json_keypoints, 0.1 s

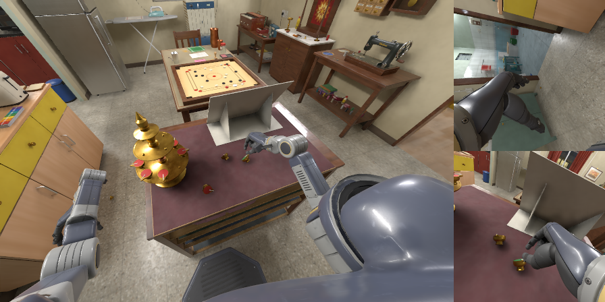R 492 -265 914, 22 28 -93, 97 -2 22, 1, tips 15 35 124, 16 59 125, 6 43 74, -10 40 66, -22 39 60. L 431 468 762, -64 1 -77, -1 -100 0, 96, tips 15 12 123, 21 -106 124, 4 -106 125, -13 -107 122, -28 -104 102. Base. Head -20 50. Camera 106 -26 1438, 60 -22 -77, -34 -94 0
{"right": {"points": [465.4, -299.1, 1025.7, 481.4, -264.9, 911.3, 501.9, -265.4, 916.0], "thumb": [15.1, 35.1, 124.1], "index": [15.8, 58.9, 125.3], "middle": [6.3, 43.5, 74.2], "ring": [-9.7, 40.1, 66.4], "little": [-21.6, 39.0, 60.0]}, "left": {"points": [508.1, 466.7, 853.6, 430.5, 409.7, 761.5, 431.4, 525.7, 762.0], "thumb": [15.1, 12.0, 123.1], "index": [21.1, -105.7, 124.2], "middle": [4.0, -106.2, 125.3], "ring": [-12.5, -106.9, 121.5], "little": [-28.1, -104.4, 102.2]}, "base": [0.0, 0.0, 0.000], "head": [-0.349, 0.873]}

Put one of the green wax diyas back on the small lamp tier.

{"right": {"points": [468.5, -295.7, 1028.8, 484.6, -262.0, 914.3, 504.0, -265.7, 917.7], "thumb": [15.2, 39.1, 123.1], "index": [15.8, 55.9, 124.3], "middle": [5.7, 43.5, 73.8], "ring": [-9.7, 40.1, 65.3], "little": [-21.3, 39.1, 60.2]}, "left": {"points": [508.1, 466.6, 853.7, 430.4, 409.5, 761.7, 431.3, 525.5, 762.1]}, "base": [0.0, -0.1, 0.000], "head": [-0.348, 0.873]}
